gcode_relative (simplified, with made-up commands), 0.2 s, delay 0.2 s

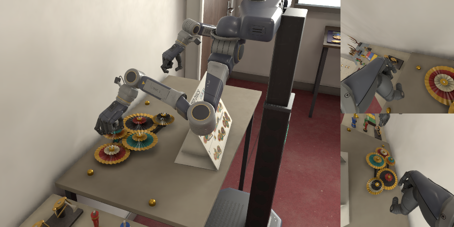R 406 -30 1060, 1 0 -100, 60 80 0, 22, tips 16 21 107, 17 73 108, 6 44 74, -10 40 66, -22 39 59. L 443 481 1003, -1 0 -100, -54 -84 1, 19, tips 16 -23 107, 17 -71 108, 6 -43 74, -10 -40 66, -21 -39 59. Base. Camera -201 1402 1735, 34 -79 -50, -92 -40 0

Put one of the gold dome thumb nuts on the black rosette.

T1 G91 G1 X2.6 Y-46.8 Z5.0 A0.2 B0.3 C4.4 S21.3
